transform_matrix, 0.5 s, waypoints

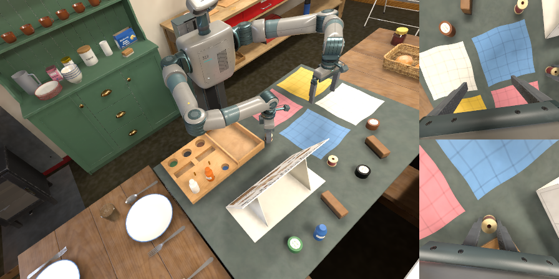R 573 17 17, 0 0 -100, 82 -57 0, 38. L 612 318 163, 0 0 -100, 0 -100 0, 128. Base. Camera 1206 -486 985, -64 19 -75, 48 86 -19
right matrix: 0.571 0.821 0.003 0.573 0.821 -0.571 -0.002 0.017 0.000 0.003 -1.000 0.017; gripper: 0.038
left matrix: 1.000 0.002 -0.002 0.612 0.002 -1.000 -0.001 0.318 -0.002 0.001 -1.000 0.163; gripper: 0.128
base: 0.000 0.000 0.000

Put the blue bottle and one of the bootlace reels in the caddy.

right matrix: 0.578 0.816 0.007 0.573 0.816 -0.578 0.000 0.017 0.004 0.006 -1.000 0.029; gripper: 0.035
left matrix: 1.000 0.002 -0.001 0.612 0.002 -1.000 0.000 0.318 -0.001 0.000 -1.000 0.176
